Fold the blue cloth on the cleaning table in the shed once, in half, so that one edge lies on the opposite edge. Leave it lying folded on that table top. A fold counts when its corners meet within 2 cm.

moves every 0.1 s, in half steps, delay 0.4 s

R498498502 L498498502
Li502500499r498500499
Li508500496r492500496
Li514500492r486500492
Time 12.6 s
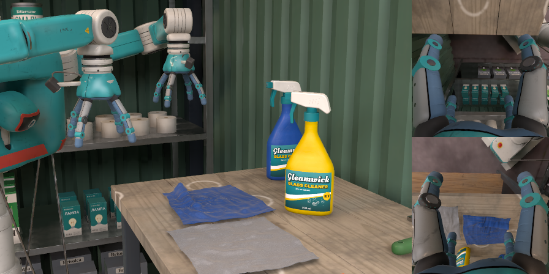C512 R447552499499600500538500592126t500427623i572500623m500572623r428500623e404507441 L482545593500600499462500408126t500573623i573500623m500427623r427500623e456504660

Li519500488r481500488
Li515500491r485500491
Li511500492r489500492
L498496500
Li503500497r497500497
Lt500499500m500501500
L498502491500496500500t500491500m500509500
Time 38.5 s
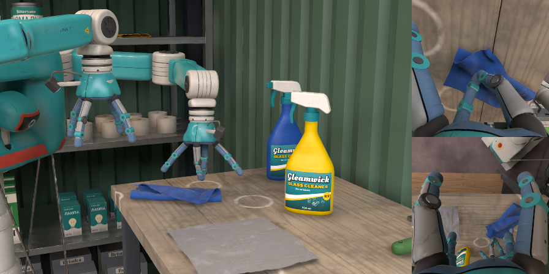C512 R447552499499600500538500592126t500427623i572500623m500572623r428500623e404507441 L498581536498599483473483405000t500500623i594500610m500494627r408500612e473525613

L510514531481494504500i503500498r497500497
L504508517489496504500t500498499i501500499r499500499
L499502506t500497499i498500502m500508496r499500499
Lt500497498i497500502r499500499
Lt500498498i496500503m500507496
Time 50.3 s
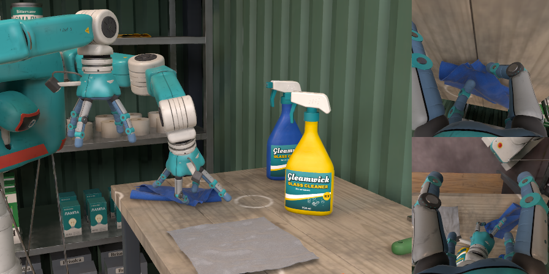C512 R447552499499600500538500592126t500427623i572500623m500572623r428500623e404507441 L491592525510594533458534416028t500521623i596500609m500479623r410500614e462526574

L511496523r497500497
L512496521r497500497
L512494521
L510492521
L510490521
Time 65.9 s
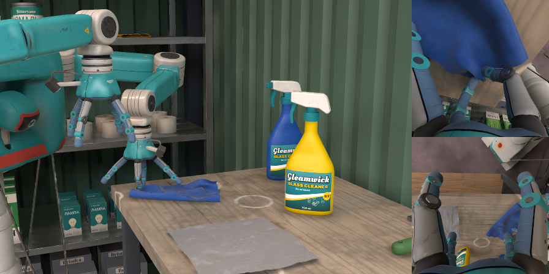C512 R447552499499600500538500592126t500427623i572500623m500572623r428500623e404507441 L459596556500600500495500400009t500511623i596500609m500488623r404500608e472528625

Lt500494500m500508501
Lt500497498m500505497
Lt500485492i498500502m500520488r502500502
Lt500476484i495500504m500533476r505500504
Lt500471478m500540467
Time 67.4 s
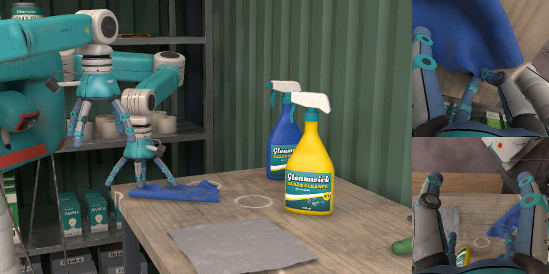C512 R447552499499600500538500592126t500427623i572500623m500572623r428500623e404507441 L459595556500600500495500400000t500506625i584500618m500493626r416500617e473527625

Li497500501r502500501
Li497500501
Lt500472479m500538467
L498496500t500481486i504500498m500528478r496500498
L498490500t500500495i514500492m500506492r489500493
Lt500515499i515500491m500488497r484500489
L500494500t500515499m500485498r486500490
Lt500515500i509500493m500482500r490500493
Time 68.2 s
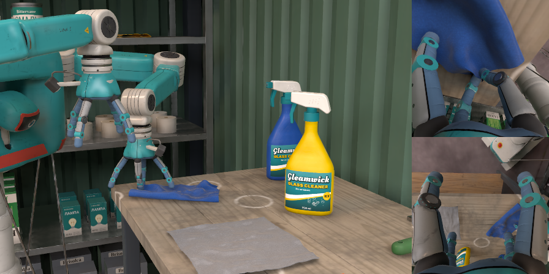C512 R447552499499600500538500592126t500427623i572500623m500572623r428500623e404507441 L459595556500600500495500400000t500506625i577500621m500493626r422500621e473527625

L498494500t500505500m500491501r495500496
L498484502m500497501
L500470502t500498500
L506450499r498500498
L519434498500498500500t500499500m500501500
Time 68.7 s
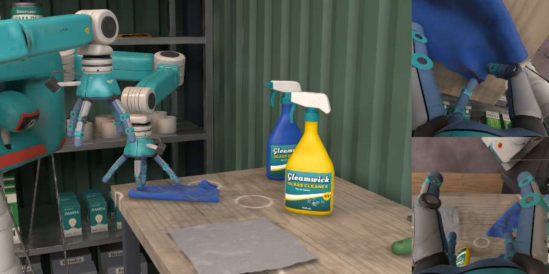C512 R447552499499600500538500592126t500427623i572500623m500572623r428500623e404507441 L459594556500600500495500400025t500521623i592500612m500482622r406500610e473527625

L541438492500496500500
L559452490500494500500
L572464489500492500500
L576472488500492498500
L577478486500492498500
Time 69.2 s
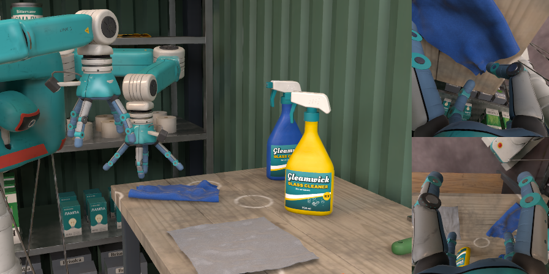C512 R447552499499600500538500592126t500427623i572500623m500572623r428500623e404507441 L461584555500600500496500400029t500521623i596500609m500479623r406500610e473521626

L577480484500492500500
L577482484500492500500
L577484484500490498500
L568488486500490498500
L558492488500492498500
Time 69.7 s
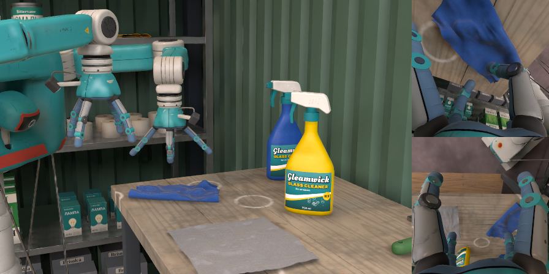C512 R447552499499600500538500592126t500427623i572500623m500572623r428500623e404507441 L481575552500600500503500400028t500521623i596500609m500479623r406500610e473517624

L543494491
L528496494500496500500
L513496497
hold
hold
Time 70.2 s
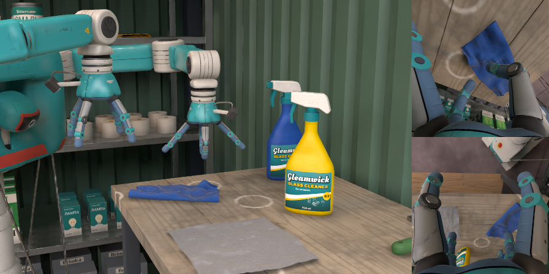C512 R447552499499600500538500592126t500427623i572500623m500572623r428500623e404507441 L501572548500600500511500401028t500521623i596500609m500479623r406500610e474517615

hold
hold
hold
hold
hold
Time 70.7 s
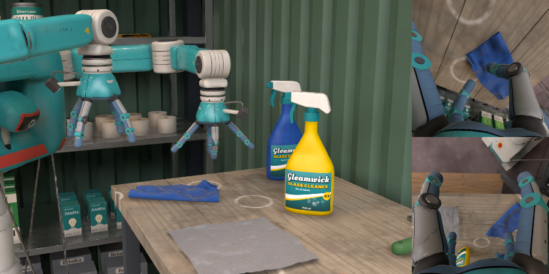C512 R447552499499600500538500592126t500427623i572500623m500572623r428500623e404507441 L505571547500600500513500401028t500521623i596500609m500479623r406500610e474517612

hold
hold
hold
hold
hold
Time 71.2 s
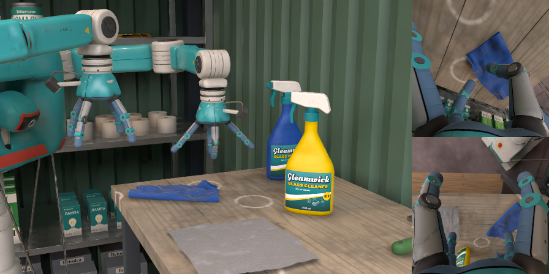C512 R447552499499600500538500592126t500427623i572500623m500572623r428500623e404507441 L505571547500600500513500401028t500521623i596500609m500479623r406500610e474517612

done
